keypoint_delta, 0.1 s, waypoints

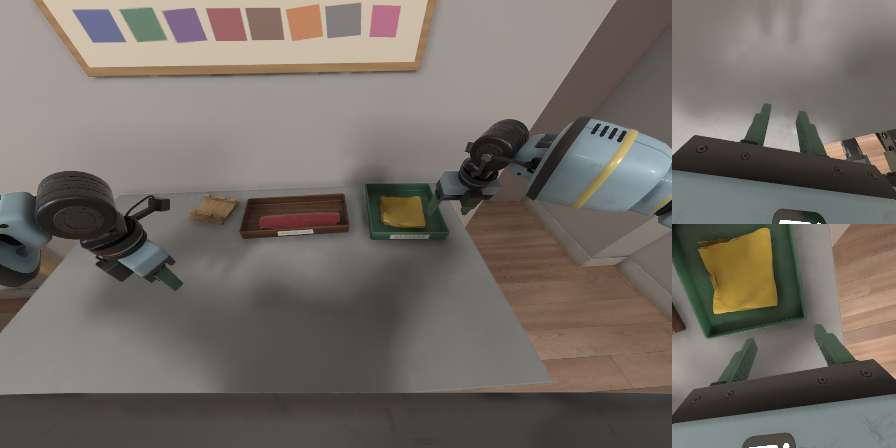R 291 413 411, 0 98 20, 100 0 2, 80. L -343 415 216, 0 100 0, 89 0 -46, 36. Base. Head 0 49. Camera 548, 0 75 66, 100 0 0

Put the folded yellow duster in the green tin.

R500493480501500499501499499 L500500501500500498500501499 B500501500 E502496
